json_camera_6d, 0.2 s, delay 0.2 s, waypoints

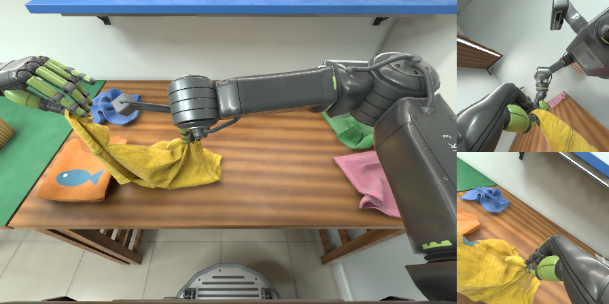R -102 -36 486, -16 59 79, -8 -81 59, 0, tips 16 43 125, 22 55 127, 2 48 124, -12 47 122, -28 49 109. L -278 -77 364, 71 46 53, -70 42 57, 0, tips 15 -39 125, 22 -52 126, 6 -48 125, -12 -47 122, -28 -87 110. Base. Head 0 52. Camera 488, 0 -62 -78
{"right": {"position": [-0.102, -0.036, 0.486], "rotation": [-0.983, -0.028, -0.179, -0.084, -0.805, 0.587], "gripper": 0.000, "thumb": [0.016, 0.043, 0.125], "index": [0.022, 0.055, 0.127], "middle": [0.002, 0.048, 0.124], "ring": [-0.012, 0.047, 0.122], "little": [-0.028, 0.049, 0.109]}, "left": {"position": [-0.278, -0.077, 0.364], "rotation": [-0.045, 0.781, -0.622, -0.705, 0.417, 0.574], "gripper": 0.000, "thumb": [0.015, -0.039, 0.125], "index": [0.022, -0.052, 0.126], "middle": [0.006, -0.048, 0.125], "ring": [-0.012, -0.047, 0.122], "little": [-0.028, -0.087, 0.110]}, "base": [0.000, 0.000, 0.000], "head": [-0.001, 0.899]}

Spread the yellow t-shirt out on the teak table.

{"right": {"position": [-0.055, -0.048, 0.452], "rotation": [-0.978, -0.036, -0.208, -0.083, -0.840, 0.537], "gripper": 0.001, "thumb": [0.021, 0.086, 0.100], "index": [0.019, 0.027, 0.113], "middle": [0.005, 0.039, 0.119], "ring": [-0.012, 0.048, 0.122], "little": [-0.028, 0.049, 0.109]}, "left": {"position": [-0.265, -0.097, 0.337], "rotation": [0.028, 0.786, -0.617, -0.694, 0.460, 0.554], "gripper": 0.000, "thumb": [0.021, -0.081, 0.100], "index": [0.018, -0.025, 0.112], "middle": [0.006, -0.037, 0.119], "ring": [-0.012, -0.047, 0.122], "little": [-0.028, -0.088, 0.109]}, "base": [0.000, 0.000, 0.000], "head": [0.001, 0.899]}
